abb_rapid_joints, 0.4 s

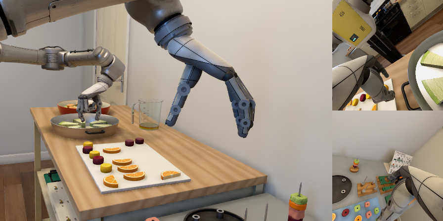R joints -5 95 25 88 -110 83 -139, 502 -663 272, 0 0 -100, 71 -71 0, 104, tips 9 -10 133, 25 112 135, 7 113 135, -11 113 131. L joints 73 48 -62 104 123 -96 -99, 518 114 108, 3 -11 -99, 99 17 1, 26, tips 14 -21 134, 16 -80 135, 7 -47 80, -11 -43 70. Torso joints 714. Base. Camera 187 -1065 385, 49 85 -19, 87 -49 7
T_ROB_R: MoveAbsJ [-4.9,95.0,25.1,88.5,-110.1,82.6,-138.8], vmax, fine, tool0;
T_ROB_R: g_MoveTo 103.7;
T_ROB_R: Set_thumb [8.8,-10.0,133.1];
T_ROB_R: Set_index [24.9,112.3,134.9];
T_ROB_R: Set_middle [6.5,112.7,135.3];
T_ROB_R: Set_ring [-11.4,113.1,131.3];
T_ROB_L: MoveAbsJ [72.8,47.8,-61.8,104.3,123.0,-95.8,-99.2], vmax, fine, tool0;
T_ROB_L: g_MoveTo 26.3;
T_ROB_L: Set_thumb [13.7,-21.0,134.1];
T_ROB_L: Set_index [16.0,-80.1,135.4];
T_ROB_L: Set_middle [7.1,-47.1,79.5];
T_ROB_L: Set_ring [-10.8,-43.4,70.2];
Set_torso [713.5];
Set_base [0.0,0.0,0.0];

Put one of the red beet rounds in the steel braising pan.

T_ROB_R: MoveAbsJ [-4.9,95.0,25.2,88.5,-110.1,82.6,-138.7], vmax, fine, tool0;
T_ROB_L: MoveAbsJ [76.7,37.3,-64.9,104.6,121.4,-88.9,-83.5], vmax, fine, tool0;
T_ROB_L: g_MoveTo 26.1;
T_ROB_L: Set_thumb [13.6,-21.2,134.1];
T_ROB_L: Set_index [15.7,-80.4,135.4];
T_ROB_L: Set_middle [7.1,-47.3,80.1];
T_ROB_L: Set_ring [-10.7,-43.1,71.0];
Set_base [-0.1,0.2,0.0];
